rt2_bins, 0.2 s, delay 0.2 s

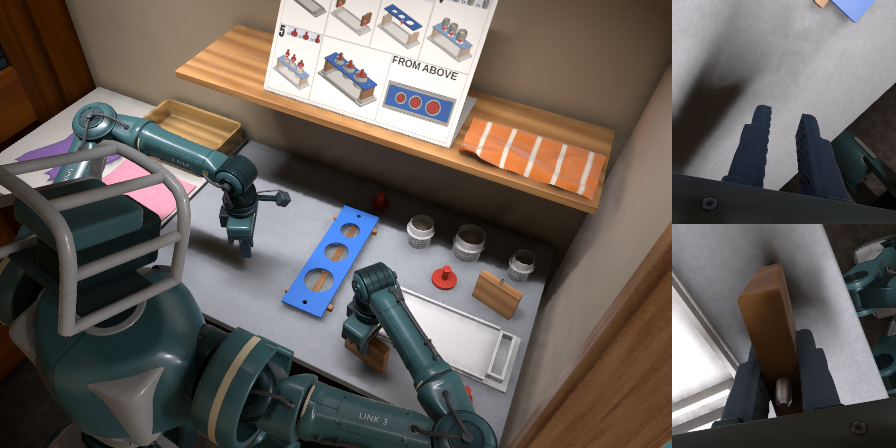R 304 -314 64, 0 -1 -100, -97 24 0, 19. L 361 1 135, 0 0 -100, -90 -43 0, 20. Base. Camera -222 -481 1012, 62 29 -73, 45 -89 3

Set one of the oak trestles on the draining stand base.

0 130 139 132 129 128 100 254 128 128 128 128 128 128 208 128 128 128
